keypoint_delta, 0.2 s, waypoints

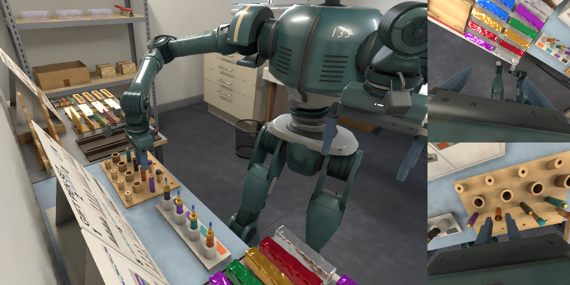R -217 502 713, 0 100 0, -58 0 81, 28. L 260 254 387, 0 100 0, -80 0 60, 110. Base. Camera 1355, 1 51 86, 100 -2 0

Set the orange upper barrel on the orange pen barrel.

R500522499500500500500500500 L500500500 B500500500
